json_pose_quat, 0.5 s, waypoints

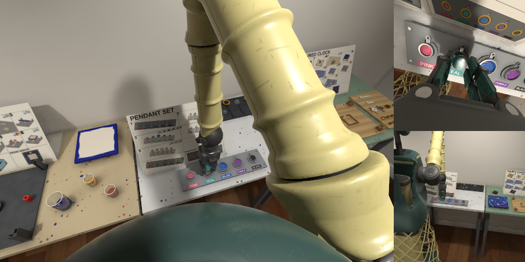R 493 -181 885, -1 0 -100, 2 -100 0, 33. Base. Head -16 51. Camera 123 -21 1638, 60 -17 -78, -28 -96 0
{"arm": {"position": [0.493, -0.181, 0.885], "rotation": [0.002, -1.000, -0.008, 0.006], "gripper": 0.033}, "base": [0.000, 0.000, 0.000], "head": [-0.282, 0.892]}

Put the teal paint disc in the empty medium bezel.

{"arm": {"position": [0.489, -0.178, 0.873], "rotation": [0.002, -1.000, -0.009, 0.006], "gripper": 0.027}}
